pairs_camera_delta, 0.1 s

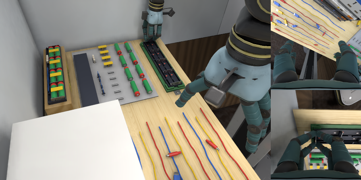R 66 -234 939, -11 71 70, 32 69 -65, 0, tips 19 -5 130, 19 7 130, -19 6 131, -19 -6 131. L 144 44 363, 0 69 73, -73 -49 47, 112, tips 19 66 131, 19 -66 131, -19 -66 131, -19 66 131. Base. Camera 561, 0 -69 -73

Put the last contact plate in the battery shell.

R: position x=+1 y=+1 z=+2 rotation rx=+1.0 ry=+2.2 rz=-2.0 thumb thumb_x=+0 thumb_y=+9 thumb_z=-5 index index_x=+0 index_y=-17 index_z=-9 middle middle_x=+0 middle_y=-19 middle_z=-11 ring ring_x=+0 ring_y=+18 ring_z=-10 | L: position x=+0 y=+0 z=+0 | base forward=+0 left=+0 turn_left=+0.0
